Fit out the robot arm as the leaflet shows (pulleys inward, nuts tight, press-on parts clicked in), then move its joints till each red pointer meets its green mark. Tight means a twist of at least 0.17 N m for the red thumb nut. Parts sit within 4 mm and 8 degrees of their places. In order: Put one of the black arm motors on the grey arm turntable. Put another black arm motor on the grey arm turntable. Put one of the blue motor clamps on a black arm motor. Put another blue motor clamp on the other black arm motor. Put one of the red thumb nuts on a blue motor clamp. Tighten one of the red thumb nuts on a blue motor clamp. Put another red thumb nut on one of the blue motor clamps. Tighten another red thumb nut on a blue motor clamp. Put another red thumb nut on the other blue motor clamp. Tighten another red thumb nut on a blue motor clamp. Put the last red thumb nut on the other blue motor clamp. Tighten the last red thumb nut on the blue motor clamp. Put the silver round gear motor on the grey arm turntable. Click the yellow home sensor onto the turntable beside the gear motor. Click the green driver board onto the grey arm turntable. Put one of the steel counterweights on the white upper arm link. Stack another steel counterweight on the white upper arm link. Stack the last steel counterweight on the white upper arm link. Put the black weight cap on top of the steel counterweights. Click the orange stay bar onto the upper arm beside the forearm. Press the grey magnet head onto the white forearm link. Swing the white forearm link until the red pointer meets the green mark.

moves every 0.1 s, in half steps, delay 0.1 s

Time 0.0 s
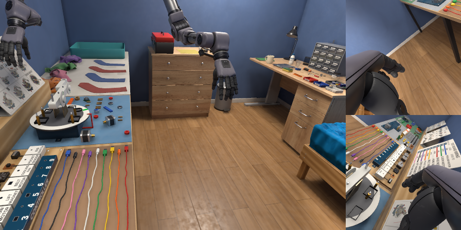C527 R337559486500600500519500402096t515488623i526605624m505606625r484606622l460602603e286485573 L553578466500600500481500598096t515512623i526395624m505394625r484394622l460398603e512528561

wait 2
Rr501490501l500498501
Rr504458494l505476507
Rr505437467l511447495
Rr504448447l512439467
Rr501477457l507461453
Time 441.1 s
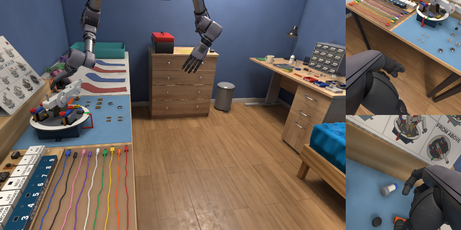C527 R354615530509600496401509509027t515518608i524576610m505543574r489540566l473537559e376526603 L526571557464581547539468586096t515512623i526395624m505394625r484394622l460398603e551523637

R552524571507512490500t501500500i500500501m500501500r500500501l500500501
R559526562506514492500t500501500i500497500m500500499r500500499l500501500
R567528548505516496500t500497500i500499500m500500501r500500501l500500501
R573532530504518498500i500499500
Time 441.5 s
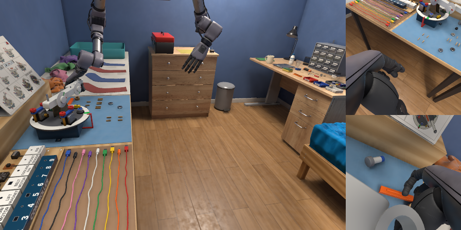C527 R364620544514599499402514517023t516521608i523575610m505544574r489540566l473537559e385526611 L526571557464581547539468586096t515512623i526395624m505394625r484394622l460398603e551523637

R567536490502518504500
R551536456502516511500
R526528429501510516500
R503522422501504518500
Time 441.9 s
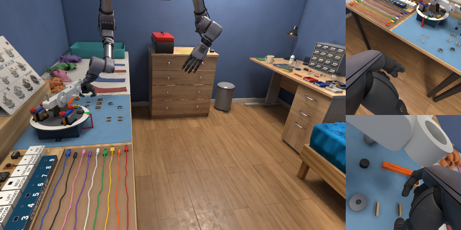C527 R379628545512599499406511531024t516519608i523573610m505544574r489540566l473537560e401533606 L526571557464581546539468586096t515512623i526395624m505394625r484394622l460398603e551523637

R492516434501502516500
R490510453502502511500
R491504478502500507500
hold
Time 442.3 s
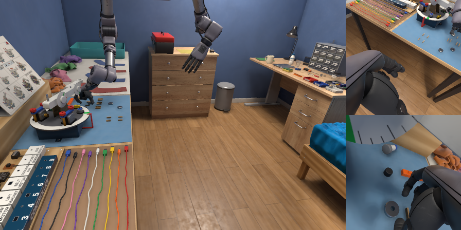C527 R379632531500600500406500534025t516519608i523573610m505544574r489540566l473537560e405539590 L526571557464581546539468586096t515512623i526395624m505394625r484394622l460398603e551523637

R500500500
hold
hold
hold
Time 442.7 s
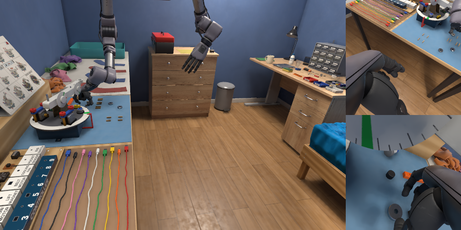C527 R378632530499600501406499533025t516519608i523573610m505544574r489540566l473537560e406539589 L526571557464581546539468586096t515512623i526395624m505394625r484394622l460398603e551523637

R499520502498500499500
R499538502
R499534502
R502524501
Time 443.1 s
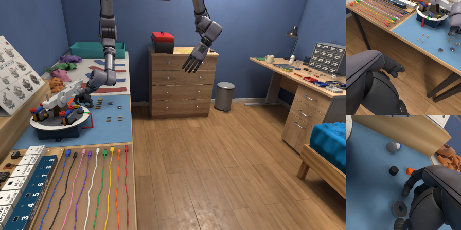C527 R378637530499600500406499533025t516519608i523573610m505544574r489540566l473537560e406540587 L526571557464581546539468586096t515512623i526395624m505394625r484394622l460398603e551523637

R502514501
Rt500500501
Rt500504501i500497501
Rt500506501i500496501
hold
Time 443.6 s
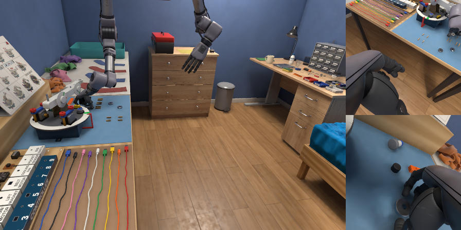C527 R378639530499600500406499534024t516519608i523573609m505544574r489540566l473537560e407540585 L526571557464581546539468586096t515512623i526395624m505394625r484394622l460398603e551523637

Ri500495500
Ri500495500
R500506503i500495500
Ri500496500
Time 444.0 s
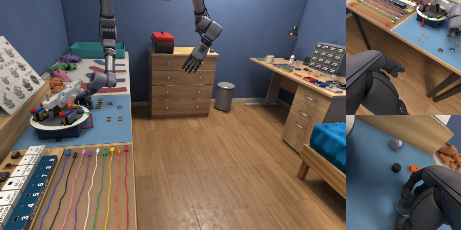C527 R378639530499600500406500533018t515523608i523568609m505544574r489540566l473537560e407540585 L526571557464581546539468586096t515512623i526395624m505394625r484394622l460398603e551523637

Rt500503501i500496501
Ri500496501
Rt500504500i499495500
Rt501500500i500499500
Rt501503500i500498499m500500498r500500499l500500499
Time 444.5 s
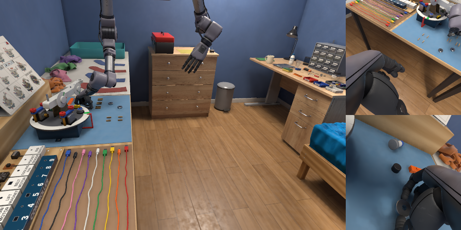C527 R378639530499600500406500533015t515524608i522565610m505544574r489540566l473537560e406540585 L526571557464581546539468586096t515512623i526395624m505394625r484394622l460398603e551523637

Rt501503500i500498499m500500497r500500497l500500497
Ri500497499m500500497
Rt500503500m500500497r500500497l500500497
Rm500500497r500500497l500500498
hold
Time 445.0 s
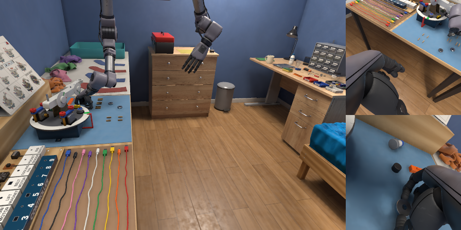C527 R378639530500600500406500533014t515525608i523565609m505544571r489540563l473537557e407540585 L526571557464581546539468586096t515512623i526395624m505394625r484394622l460398603e551523637

R499502504m500500497r500501497l500501498
R499494504
R504480501
R512464494501498498500
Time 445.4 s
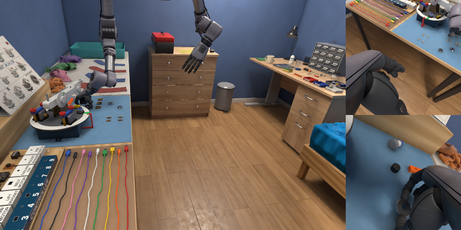C527 R378638530500600500406500533014t515525608i523565609m505544567r488541560l473538554e406540585 L526571557464581547539468586096t515512623i526395624m505394625r484394622l460398603e551523637

R534460478501498496500
R564468461502498494500
R582472444503498492500
R585464434504496491500
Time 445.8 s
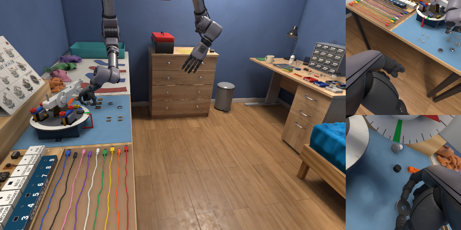C527 R388630524503600501405503532014t515525609i523565609m505544567r488541559l473538554e410540587 L526571557464581547539468586096t515512623i526395624m505394625r484394622l460398603e551523637

R568450429504496491500
R551440426504496491500
R533430420503494492500
R517426418503494492500
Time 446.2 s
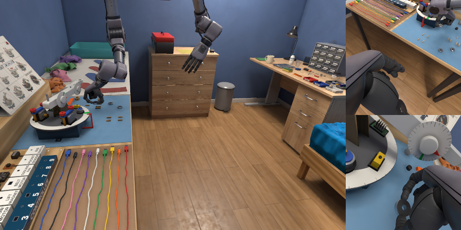C527 R403618508510599505405508529014t515525609i523565609m505544567r488541559l473538554e420541577 L526571557464581546539468586096t515512623i526395624m505394625r484394622l460398603e551523637

R502424414504494495500
R488426413502494497500
R478430413501496498500
R467432410500496500500
